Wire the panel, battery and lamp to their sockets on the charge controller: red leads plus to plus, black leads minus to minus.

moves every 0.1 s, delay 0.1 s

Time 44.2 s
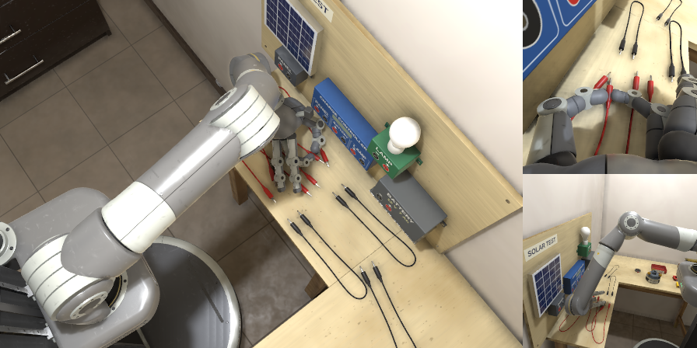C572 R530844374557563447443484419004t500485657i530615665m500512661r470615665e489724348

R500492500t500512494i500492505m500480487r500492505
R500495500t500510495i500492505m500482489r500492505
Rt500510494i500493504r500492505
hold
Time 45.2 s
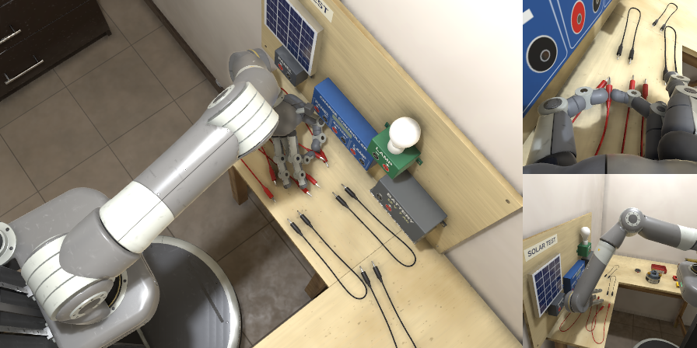C572 R530839374557562447443484419003t500485658i530598675m500511662r470600675e488721347

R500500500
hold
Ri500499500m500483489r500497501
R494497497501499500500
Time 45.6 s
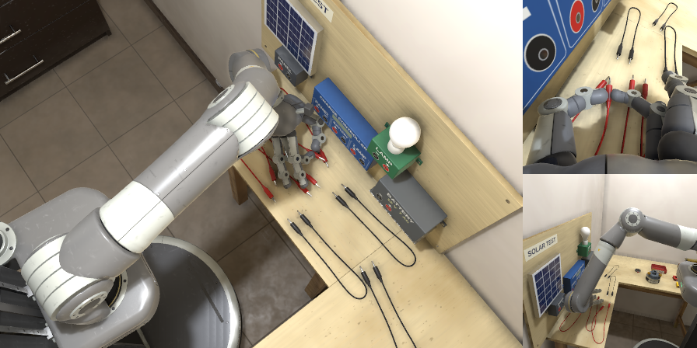C572 R530840374557562447443484419003t500485658i530595676m500511662r470599675e488721347

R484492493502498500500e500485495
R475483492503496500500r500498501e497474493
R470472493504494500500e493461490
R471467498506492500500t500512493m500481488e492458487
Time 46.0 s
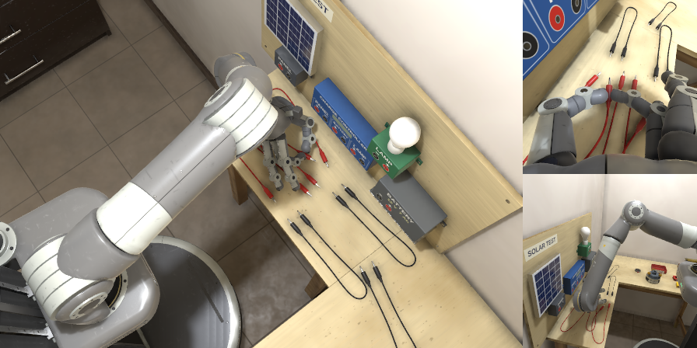C572 R522834372560564452447487416003t500485658i530594676m500511662r470595676e488714345

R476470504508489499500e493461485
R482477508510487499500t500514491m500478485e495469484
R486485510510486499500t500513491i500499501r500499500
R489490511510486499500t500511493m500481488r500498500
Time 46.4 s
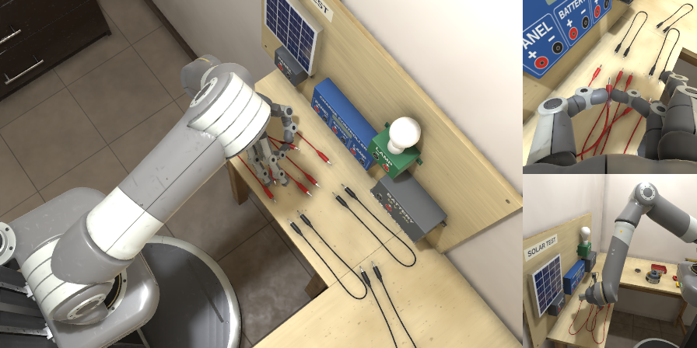C572 R513823374567568470461498408003t500485658i530594676m500511662r470595676e485697339

R490492513510486499500m500483489r500499500
R490494514510486499500r500501500
R489494515511486499500e504493487
R488493516511486499500i500501499m500481488
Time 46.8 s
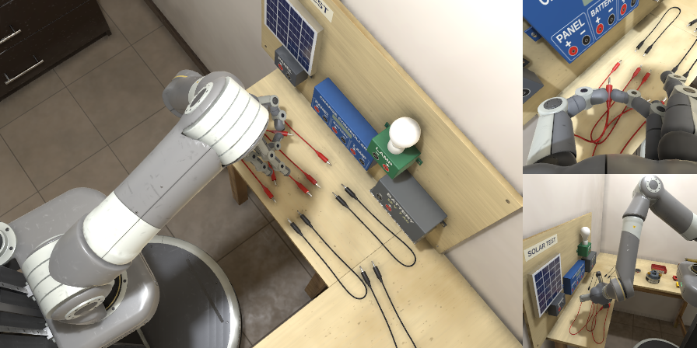C572 R508819381573569499484515402003t500485658i530593677m500511662r470594676e484690334

R486492519511486499500
R485492521511486499500
R484493522511485500500t500510493m500483489e507500489
R486494521510485501500t500512492m500480486e510502486
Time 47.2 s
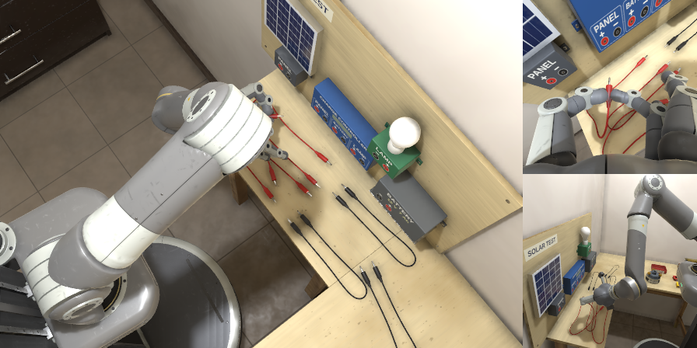C572 R502816391571565526505532405003t500485658i530594676m500511662r470594677e485688330

R487495519510485502500t500514490m500476483e512504484
R489497518509484502500t500516489m500474481
R491499517509484502500t500518487m500471478
R494500517509484502500t500520486m500468475
